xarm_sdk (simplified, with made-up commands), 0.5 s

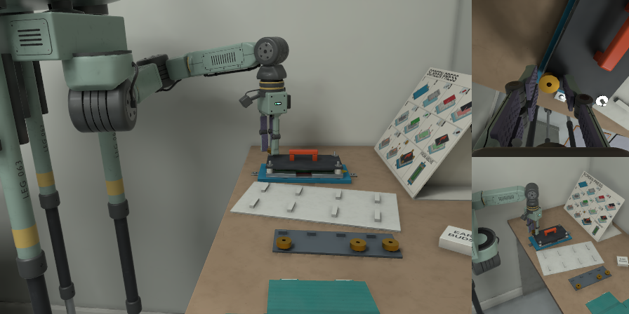R 486 321 66, -1 0 -100, 61 -79 0, 32. Base. Camera 762 -627 339, -36 89 -29, 93 36 -4
arm.set_servo_cartesian([486.4, 321.4, 65.7, -179.9, 0.4, 37.5])
arm.set_gripper_position(228)
base.move(0.0, 0.0, 0.0)

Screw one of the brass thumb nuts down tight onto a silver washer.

arm.set_servo_cartesian([486.7, 322.8, 66.5, -179.9, -0.2, 100.9])
